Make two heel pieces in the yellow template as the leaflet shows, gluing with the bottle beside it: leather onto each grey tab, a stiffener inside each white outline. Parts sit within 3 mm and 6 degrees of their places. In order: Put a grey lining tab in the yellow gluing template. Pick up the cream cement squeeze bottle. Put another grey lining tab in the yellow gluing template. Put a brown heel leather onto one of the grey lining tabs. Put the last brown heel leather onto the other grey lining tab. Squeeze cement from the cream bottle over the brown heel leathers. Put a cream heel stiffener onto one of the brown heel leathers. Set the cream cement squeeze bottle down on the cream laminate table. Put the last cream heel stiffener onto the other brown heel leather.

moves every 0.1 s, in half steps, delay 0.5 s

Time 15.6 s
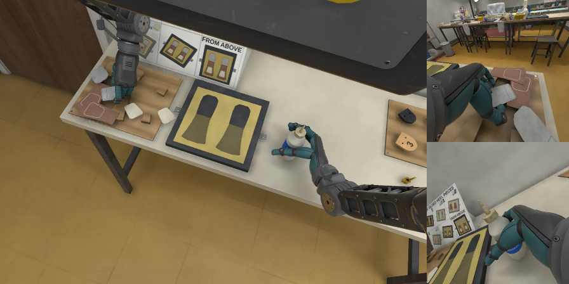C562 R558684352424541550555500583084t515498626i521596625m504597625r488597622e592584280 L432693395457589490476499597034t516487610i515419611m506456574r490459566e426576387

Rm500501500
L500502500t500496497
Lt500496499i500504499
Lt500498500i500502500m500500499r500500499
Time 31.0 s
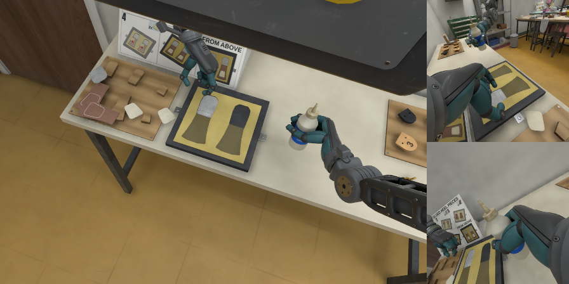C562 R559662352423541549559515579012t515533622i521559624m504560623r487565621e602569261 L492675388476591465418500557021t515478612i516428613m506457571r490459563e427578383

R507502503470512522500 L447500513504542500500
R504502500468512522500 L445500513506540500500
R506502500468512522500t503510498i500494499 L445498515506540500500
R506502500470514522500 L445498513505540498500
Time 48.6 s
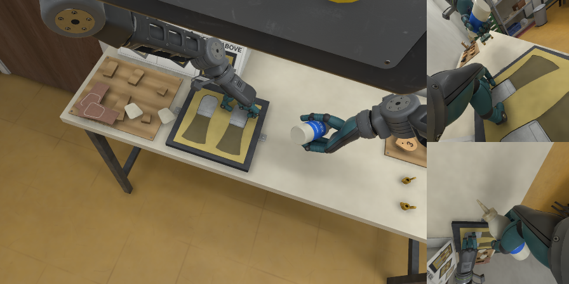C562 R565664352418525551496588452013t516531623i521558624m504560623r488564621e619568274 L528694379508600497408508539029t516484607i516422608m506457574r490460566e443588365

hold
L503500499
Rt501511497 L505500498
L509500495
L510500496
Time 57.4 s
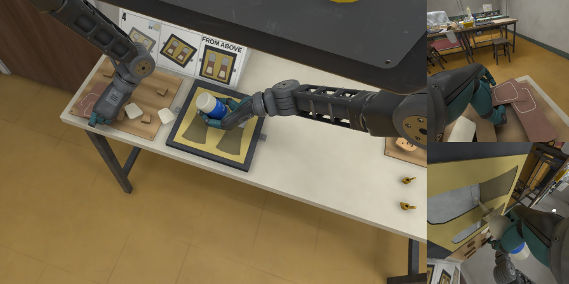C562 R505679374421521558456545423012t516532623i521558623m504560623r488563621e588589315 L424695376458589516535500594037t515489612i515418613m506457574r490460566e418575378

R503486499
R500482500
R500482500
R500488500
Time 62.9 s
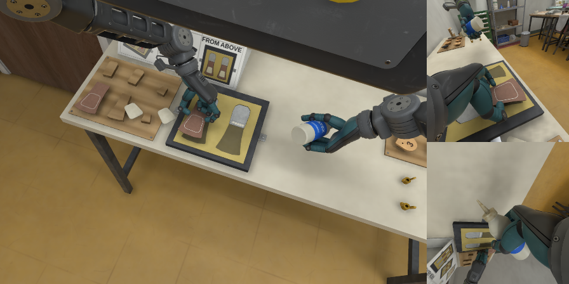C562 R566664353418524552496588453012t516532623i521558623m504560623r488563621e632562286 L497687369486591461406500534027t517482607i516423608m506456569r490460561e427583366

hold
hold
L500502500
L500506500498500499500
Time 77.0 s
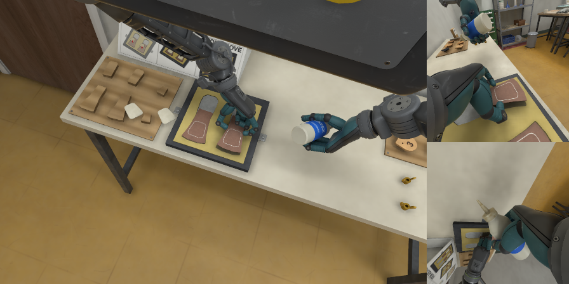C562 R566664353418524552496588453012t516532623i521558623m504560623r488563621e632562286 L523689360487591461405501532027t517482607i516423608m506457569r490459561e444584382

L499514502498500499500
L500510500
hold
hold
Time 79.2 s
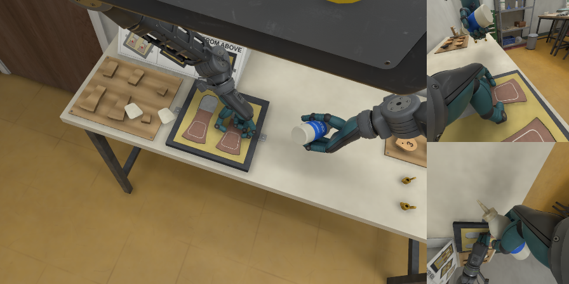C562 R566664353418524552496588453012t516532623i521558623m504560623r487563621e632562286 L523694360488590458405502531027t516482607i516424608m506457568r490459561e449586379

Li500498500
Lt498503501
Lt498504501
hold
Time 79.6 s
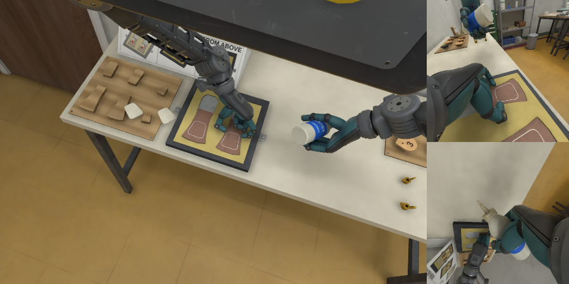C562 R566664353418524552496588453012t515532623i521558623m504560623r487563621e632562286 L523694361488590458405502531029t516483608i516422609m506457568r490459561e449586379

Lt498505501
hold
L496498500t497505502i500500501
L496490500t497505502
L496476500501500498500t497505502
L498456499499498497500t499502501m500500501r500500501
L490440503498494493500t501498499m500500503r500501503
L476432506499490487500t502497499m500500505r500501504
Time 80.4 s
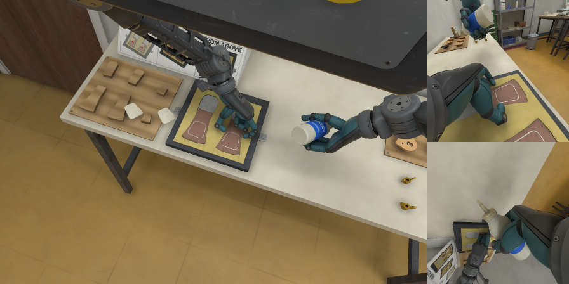C562 R566664353418524552496588453012t515532623i521558623m504560623r487563621e632562286 L523694361487590458405501531033t516486608i516420609m506457568r490459561e449586380

L461434506499484480500t502497499
L450434506500478474500m500500503r500500502
L445442508500472472500
L440456511502468473500m500500501r500500501
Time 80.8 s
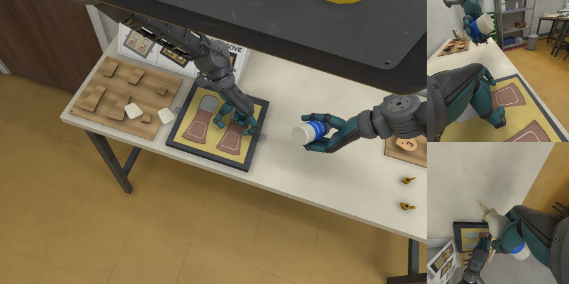C562 R566664353418524552496588453012t515532623i521558623m504560623r487563621e632562286 L522686361490590458405503530036t514489610i516420610m506457569r490459562e441583382

L442474509503468475500
L442490509504466478500
R495500502 L444498510506464481500
R481500503497502503500e498506510 L442502509509462484500
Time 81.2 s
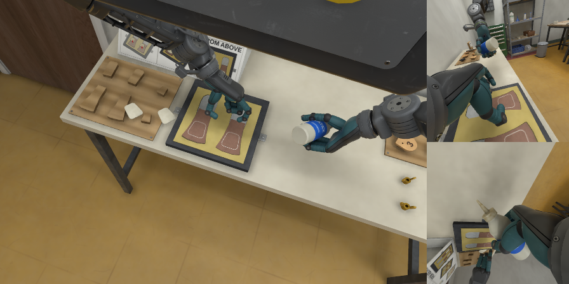C562 R566664353418524552496588453012t515532623i521558623m504560623r487563621e632562286 L514673362510590458403518516033t516486609i516420610m506457574r490460565e420576379

R456500508493504506500 L445502508511460489500
R428500512488506508500 L446502506509460495500
R403500515485506511500 L448500507509460499500
R393500520482508512500 L447500509510460502500
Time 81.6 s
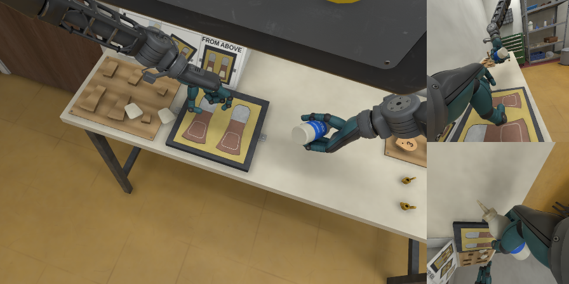C562 R566664353418524552496588453012t515532623i521558623m504560623r487563621e632562286 L504669365533588466406533495033t516486609i516420610m506457574r490460566e406572364

R389502520482508512500 L449500510509460506500
R389502518482508512500 L450502508506462511500
R389502520481506514500t501511497i500495499 L451502511504464517500
R389500520481506514500 L453502509501464520500
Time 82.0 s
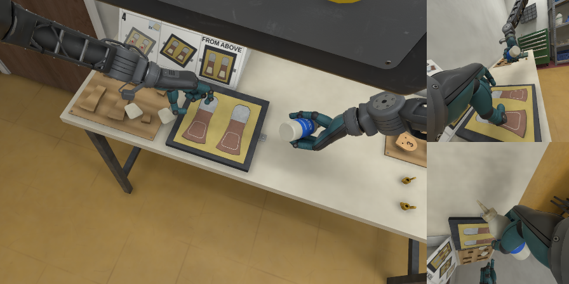C562 R553664355418523553490584447012t515532623i521558623m504560623r487563621e628567289 L493669367544588482412538473033t516486609i516420610m506457574r490460566e401568345

R389500520482508512500e438542536 L452506511497466523500
R389500518482508512500e437538535 L452514511495468524500
R390500521482508512500e430536535 L454520514492470527500
R389500520482506512500e424534534 L454526514487472527500
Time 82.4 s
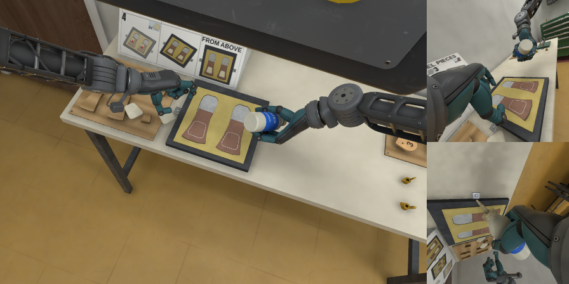C562 R531664359419522554479575438013t515532623i521559623m504560623r487563621e618577294 L483669369540592497419534452033t516486609i516420610m506457574r490460566e401563328

R388502518482506512500e419530535 L455528516481476527500
R387502520484508513500e415524535 L454532518475480525500
R393506520484508513500 L453534520471486519500
R400510518484506513500 L450536517467490513500
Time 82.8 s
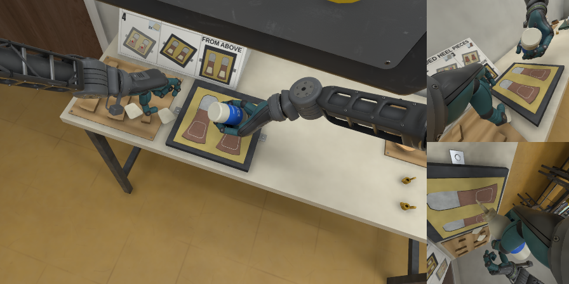C562 R508665363420522556469565430012t515532623i521559624m504560623r487563621e605585301 L472672371525597501428519434033t516486609i516420610m506457574r490460566e402559320

R421520514486504509500 L446534517470494501500
R447528509491504505500 L444532516477498487500
R475532503495502502500 L452530511489502478500
R492528499 L470528505498502482500
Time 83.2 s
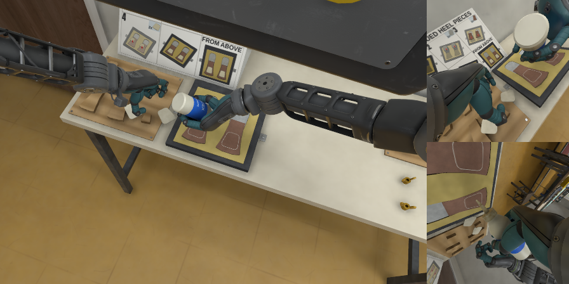C562 R486665366421521558460553426012t515532623i521559624m504560623r487563621e588590307 L463678374510599488437497422033t516486609i516420610m506457574r490460566e396559333

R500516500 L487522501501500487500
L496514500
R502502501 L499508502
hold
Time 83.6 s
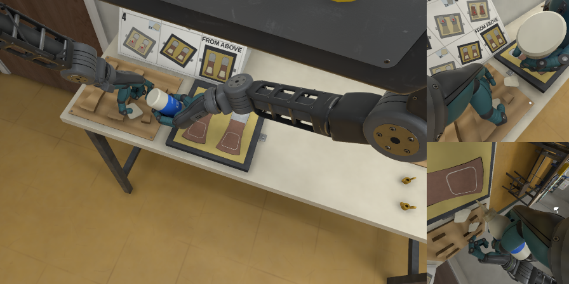C562 R474670368421521558455546423012t515532623i521559624m504560623r487563621e573591312 L452685377516595473438488423033t516486609i516420610m506457574r490460566e393558349

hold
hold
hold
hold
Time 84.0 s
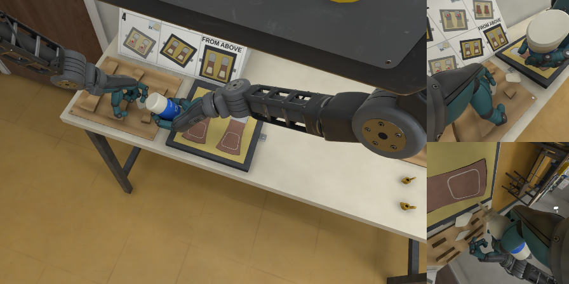C562 R474672368421521558455545423012t515532623i521559624m504560623r487563621e571591313 L451688377521594473437492422033t516486609i516420610m506457574r490460566e395561349

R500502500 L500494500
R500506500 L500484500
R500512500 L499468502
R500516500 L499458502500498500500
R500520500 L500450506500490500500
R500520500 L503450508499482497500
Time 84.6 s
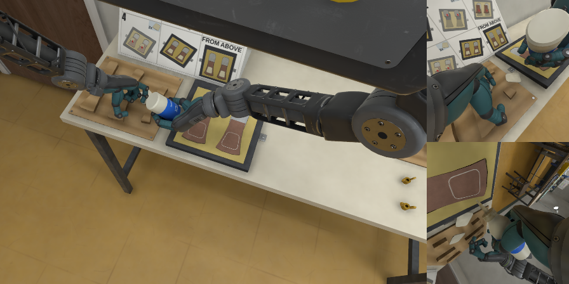C562 R474672368421521558455545423012t515532623i521559624m504560623r487563621e571591313 L451688377521594473437492422033t516486609i516420610m506457574r490460566e395561348

R500516500 L506460513498472493500
R502510501i499493498r501496498 L506474517498466493500
R505504498 L508488518500462494500
R510502496 L507496520500460494500
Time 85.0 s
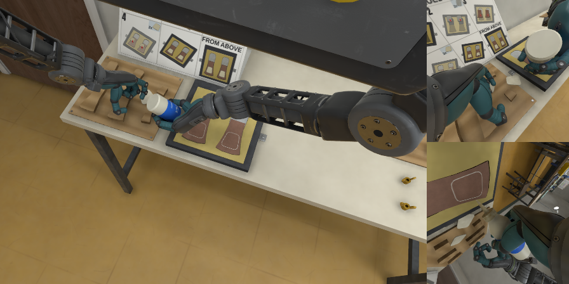C562 R474675368421521558455545423012t515532623i521559624m504560623r487563621e568590314 L451682377521594473438492422033t516486609i516420610m506457574r490460566e390555348

R516500493 L506502517500460494500
R520500493r500497499 L505504519501460492500
R520500493 L507508520501462492500
R520500493 L506512517502462494500
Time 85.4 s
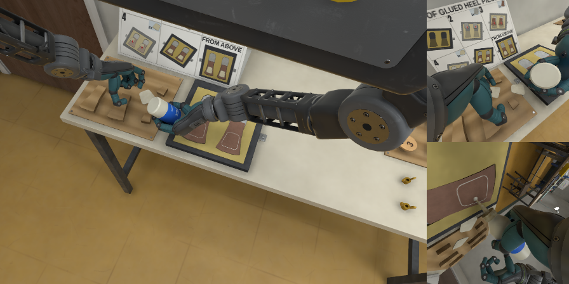C562 R474678368421521558455545423012t515532623i521559624m504560623r488562621e566590315 L452674380529593478454493411033t516486609i516420610m506457574r490460566e390553338

R517500494 L508516518502460494500
R519500495 L508522518502460494500
R515494495 L507526520503460493500
R517488496 L507528520504462495500
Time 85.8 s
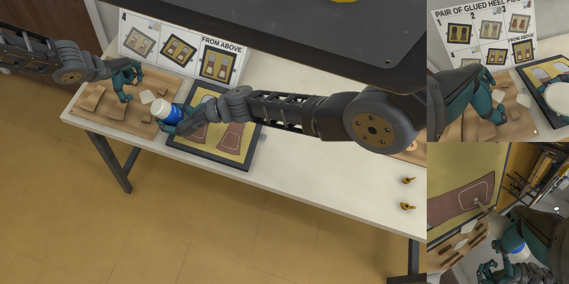C562 R477678367421521558455545423012t515532623i520559624m504560623r488562621e569590313 L454674385539591487480495402033t516486609i516420610m506457574r490460566e398558325

R528484490 L509530516504462495500
R543486483e551500475 L510530517504462495500
R556494479e553498474 L510528519504462495500
R560502479 L509528516506466496500
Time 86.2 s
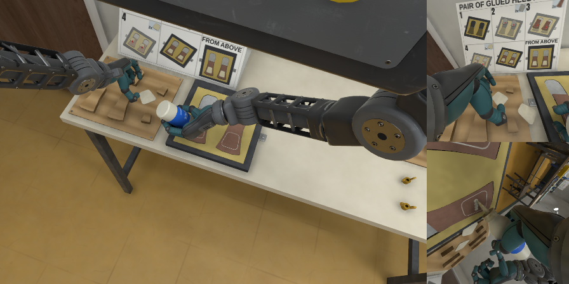C562 R481678366421521558455545423012t515532623i520559624m504560623r488562621e573591311 L455678389545589500507496400033t516486609i516420610m506457574r490460566e412565314

R557510482 L504524510503476497500
R545514484 L502520505503486499500
R527512491 L500514504
R514508497 L499510502
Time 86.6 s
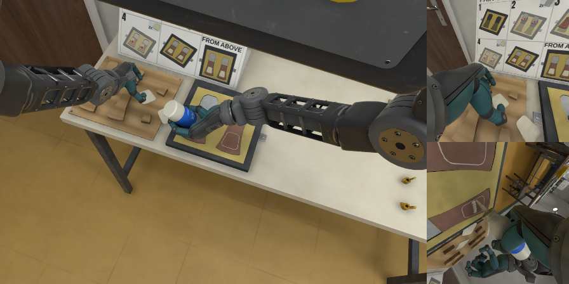C562 R487675364421521558456545423012t515532623i520559624m504560623r488562621e582591307 L456684393547587514533498405033t516486609i516420610m506457574r490460566e431573308

R510504496 L499504502499498502500
R513500494
R517498494 L503500499500500500500
R520500493
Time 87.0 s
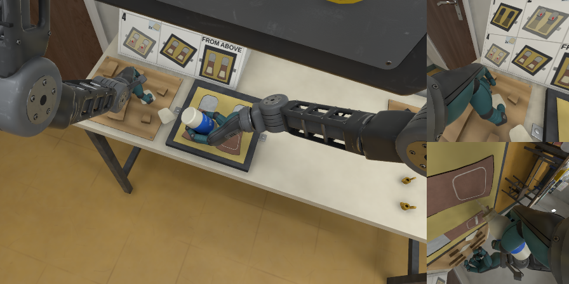C562 R497677360421521558456545423012t515532623i520559624m504560623r488562621e586590304 L458688395546586523546499411033t516486609i516420610m506457574r490460566e441576308

R517500494
R518500492
R517500496
R515498495
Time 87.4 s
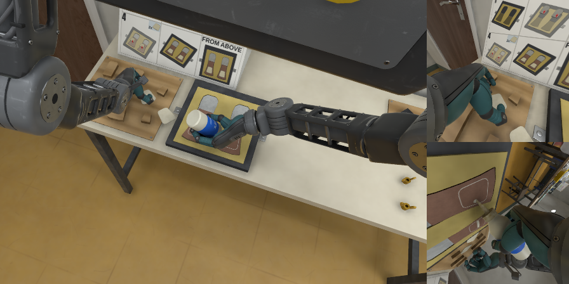C562 R500678359421521558455545423012t515532623i520559624m504560623r488562621e588589303 L457689395545586524547499412033t516486609i516420610m506457574r490460566e443577309

R508492497
R503486499
R498482499
R500482500
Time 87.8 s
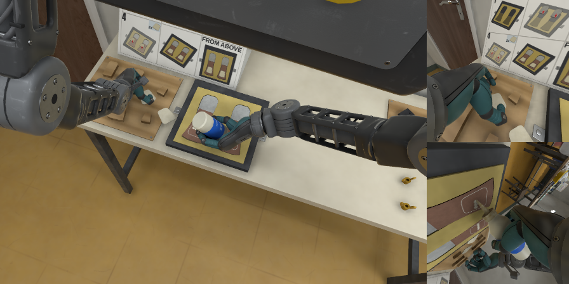C562 R503678358421521558455545423012t515532623i520559624m504560623r488562621e590589301 L458689395545586523547500412033t516486609i516420610m506457574r490460566e442577309

R500488500
hold
hold
hold
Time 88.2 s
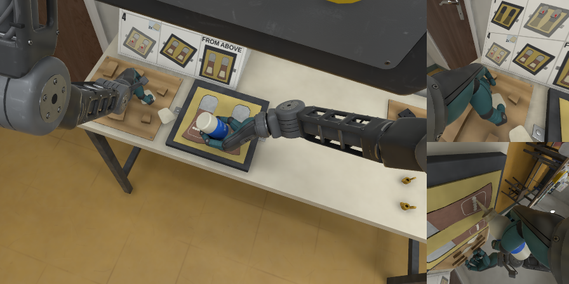C562 R505676358421521558455545423012t515532623i520559624m504560623r488562621e592588300 L458689395545586523547500412033t516486609i516420610m506457574r490460566e442577309

hold
L500502500499500502500
L497504501497500503500
L497510501495500507500
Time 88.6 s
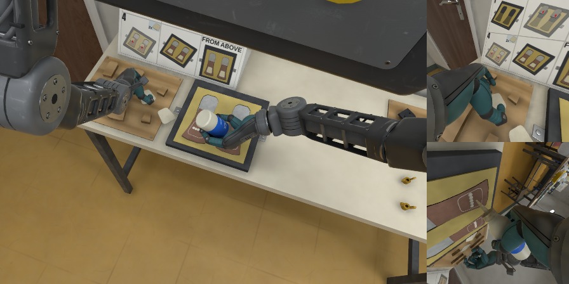C562 R505674358421521558456545423012t515532623i520559624m504560623r488562621e593588299 L457689395545586523547500412033t516486609i516420610m506457574r490460566e442577309

L497514501494500509500
L499518502494500510500
Rt502511497r500498499 L497520501494500509500
L499522502497500507500
L498522499
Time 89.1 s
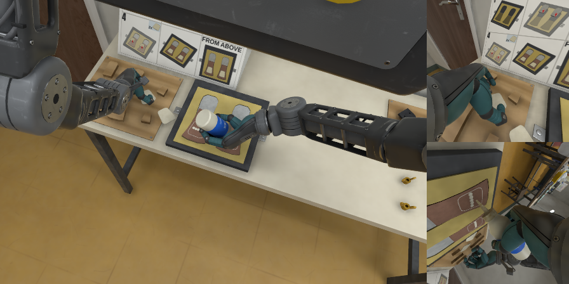C562 R505674358421521558455545423012t515532623i520559624m504560623r488562621e593588299 L457690395544587523547499412033t516486609i516420610m506457574r490460566e443577309

L502520501
L499518502e496508516
L500512500e493506512
L498508499
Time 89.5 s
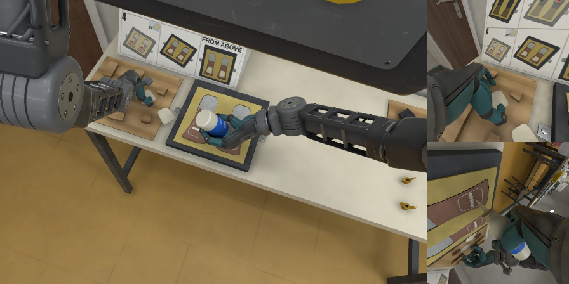C562 R505674358421521558455545423012t515532623i520559624m504560623r488562621e593588299 L457693395539590519547499412033t516486609i516420610m506457574r490460566e447578310

Lt499500500
Li499499501
L501506498i498498501
Lt498500501
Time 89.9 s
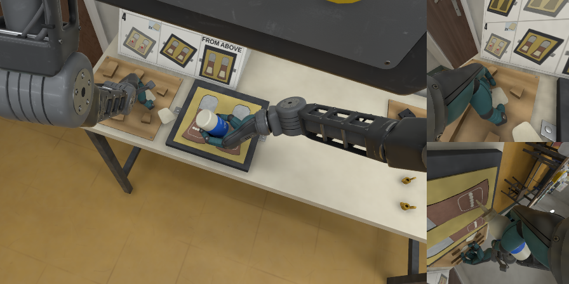C562 R505674358421521558455545423012t516532623i520559624m504560623r487562621e593588299 L457697396538591519547499412033t516486609i516421609m506457574r490460566e448581314

hold
L499506497t499498500i500501500
Lt500495499i501504499m500500498r500500498
Lm500500497r500500497
Lm500500497
Lt500496499i500503499m500500497r500500497
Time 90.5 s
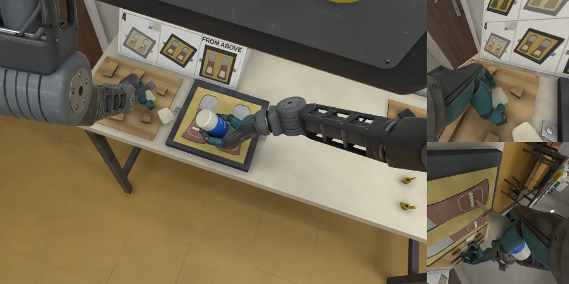C562 R505674358421521558455545423012t516532623i520559624m504560623r487562621e593588299 L457697396537591519547499412032t516486609i516421609m506457574r490460566e448581314

Lm500500497r500500497
Lt500496499i500504499m500500497
Rt501510497i500493498r500499500 Lm500500497r500499497
Lm500500497
Lm500499498
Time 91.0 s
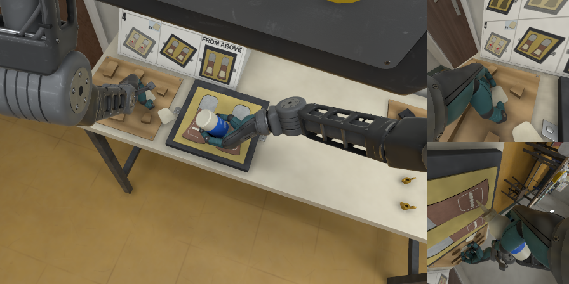C562 R505674358421521558455545423012t516532623i520559624m504560623r487562621e593588299 L457698396537591519547499412027t517482607i516425608m506457570r490460562e448581314

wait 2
R504492500 L499494497
R511482500503500499500 L499484497
R536468497509496493500 L500466500
R561460494515494489500 L502450501
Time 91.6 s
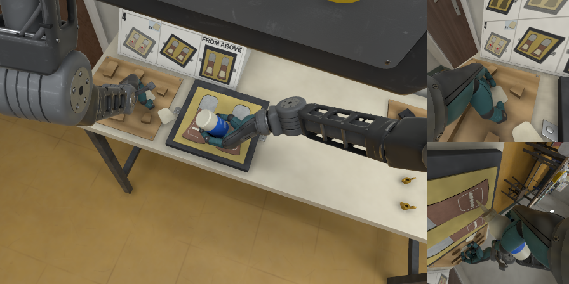C562 R505674358421521558455545423012t515533622i521559624m504560623r487563621e593588299 L457698396537591519547499412027t517482607i516425608m506456566r490459558e448581314

R592462491522492483500e588462473 L505440498500502500500
R608470489524490482500 L512436492500504500500
R618482491528488479500 L524436482500514500500
R617490493528488479500 L540438469500522500500
R616498490528488479500 L551450458500532500500
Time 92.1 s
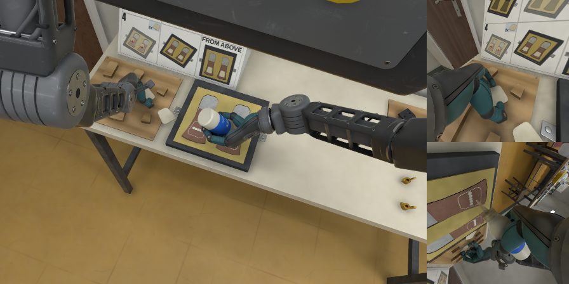C562 R510670358421521558458550424012t515533622i521559624m504560623r487563621e601585296 L456693396537591519547499412027t517482607i516425608m506456566r490459558e447578309

R616498490528488479500 L563464450501538498500
R616498490528488479500 L568482447501540498500
R609498492527490481500 L569494446501540498500
R592500491521492485500 L570502448500540500500
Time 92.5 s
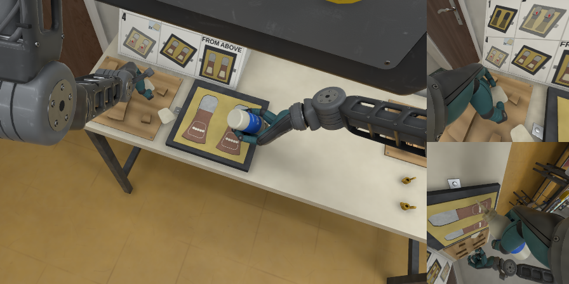C562 R531665356420522556471567432012t515533622i521559624m504560623r487563621e618576291 L460681393538591516541499409027t517482607i516425608m506456566r490459558e444571300

R565500494515494489500 L568506447498540499500
R533498498509496493500 L568514447498540499500
R513500501 L567522449500540500500
L564536452500538500500
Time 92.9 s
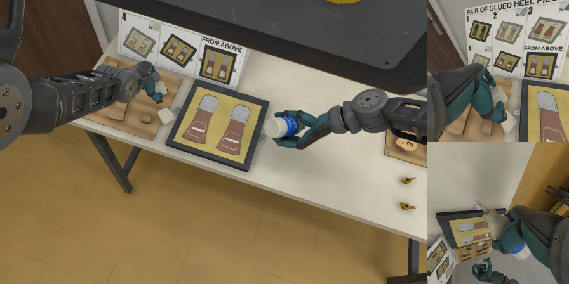C562 R554664354418523553488582445012t515533622i521559624m504560623r487563621e627567286 L473674383541591506517499402027t517482607i516425608m506456566r490459558e434565298

R501500498 L556544456500534500500
L540546469499524497500
L525542480499514497500
L511534494500506500500
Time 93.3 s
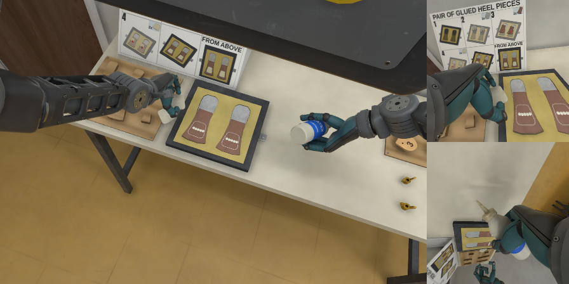C562 R566664354418524552496588453012t515533622i521559624m504560623r487563621e630563284 L487676372541591495490499401027t517482607i516425608m506456566r490459558e427567303

L505522498
R500500500 L503510499
hold
L499500502
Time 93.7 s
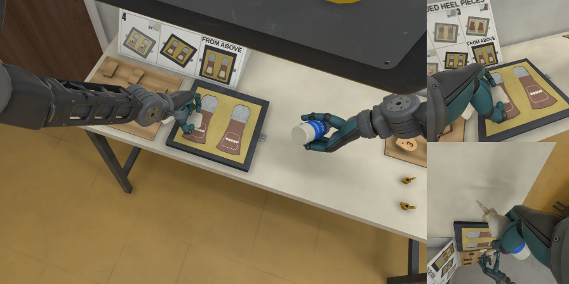C562 R566664353418524552496588453012t515533622i521559624m504560623r487563621e630563284 L497685364539591486470499405027t517482607i516425608m506456566r490459558e427573311

hold
hold
L500504500
L500506500
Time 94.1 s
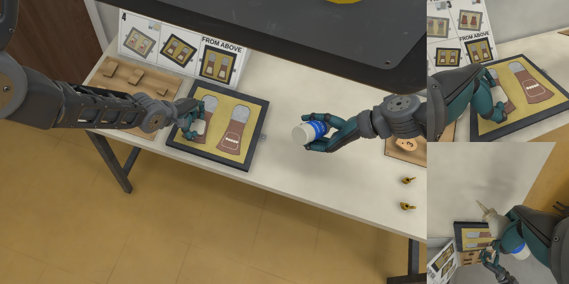C562 R566664353418524552496588453012t515533622i521559624m504560623r487563621e630563284 L498689363539591486468499405027t517482607i516425608m506456566r490459558e428574312

L500512500499500502500
L499516502
L499518502499502502500
L499516502499502502500
L500512500
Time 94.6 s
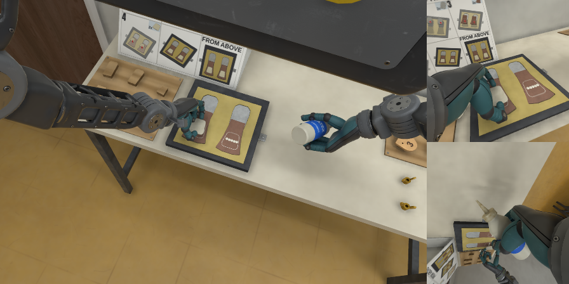C562 R566664353418524552496588453012t515533622i521559624m504560623r487563621e630563284 L498689364539591486468499405027t517482607i516425608m506456566r490459558e429575313

L500508500
Rt502509498i500493498r501497499
hold
Lt499496499r500499499
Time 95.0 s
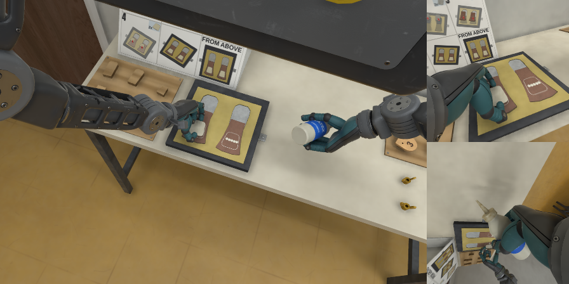C562 R566664353418524552496588453012t515533622i521559624m504560623r487563621e630563284 L498692364538591485468498405027t517482607i516425608m506456566r490459558e430576315

hold
hold
Lt500498499i501502499
Lt501500500i500501500r500501501
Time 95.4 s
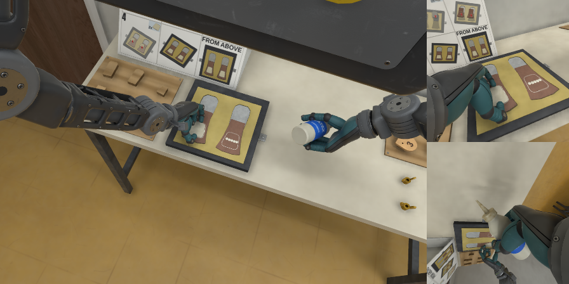C562 R566664353418524552496588453012t516532623i521558624m504560623r488563621e630563284 L497694364537592485467498405027t517482607i516425608m506456566r490459558e430577315

Lt500502501i500498500
Lt499503501i499497500
Lm500500501
Lm500501504r500501504
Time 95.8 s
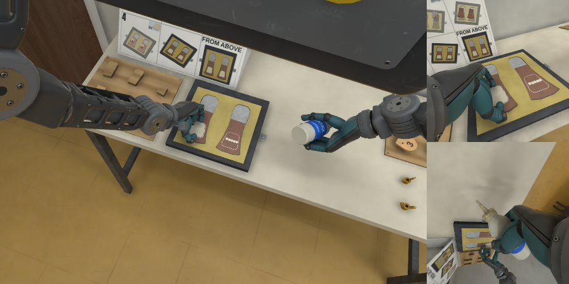C562 R566664353418524552496588453012t516532623i521558623m504560623r488563621e630563284 L497694364537592485468498405027t516482607i516425608m506456566r490458558e430577315

Lm500501504
hold
hold
Lt500500499m500500501
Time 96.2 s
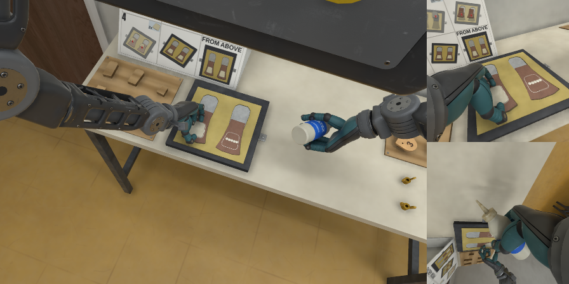C562 R566664353418524552496588453012t516532623i521558623m504560623r488563621e630563284 L497694364537592485468498405030t516484608i516423608m506456566r490459558e430577315

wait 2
R500500500503498497500 L500494500
R500498500509496493500 L500484500
R497498501516494487500 L498468499m500500501r500500501
R496498500522492483500 L495456502500502500500t500498500m500500504r500500504
R495498502528488479500 L483446510499508502500t500497499i500503499m500500503r500500503
